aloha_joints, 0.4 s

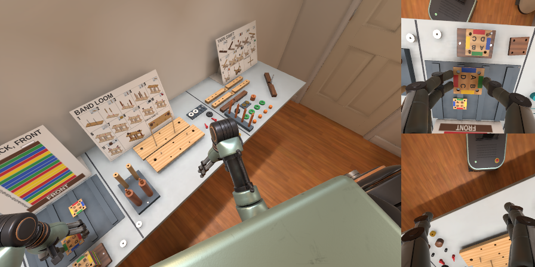R joints -1 -6 116 -6 -115 -93, 393 -216 135, 0 0 -100, 0 100 0, 126, tips 0 -75 146, 12 74 147, -12 74 147. L joints -15 33 121 32 -101 -51, 338 339 117, 1 0 -100, -38 92 0, 50, tips 0 34 146, 12 -33 146, -12 -33 147. Torso joints 887. Base. Camera 121 -27 787, 56 -23 -80, -38 -92 0
[-0.261, 0.571, 2.114, 0.555, -1.766, -0.892, 0.40, 0.000, 0.034, 0.146, 0.012, -0.033, 0.146, -0.012, -0.033, 0.147, -0.020, -0.099, 2.030, -0.108, -2.009, -1.619, 1.00, 0.000, -0.075, 0.146, 0.012, 0.074, 0.147, -0.012, 0.074, 0.147, 0.887, 0.000, 0.000, 0.000]

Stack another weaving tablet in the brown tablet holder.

[-0.515, 0.694, 2.252, 0.589, -1.610, -0.764, 0.28, 0.000, 0.029, 0.145, 0.012, -0.030, 0.146, -0.012, -0.030, 0.146, -0.017, -0.099, 2.026, -0.109, -2.008, -1.619, 1.00, 0.000, -0.075, 0.146, 0.012, 0.074, 0.147, -0.012, 0.074, 0.147, 0.887, 0.000, 0.000, 0.000]
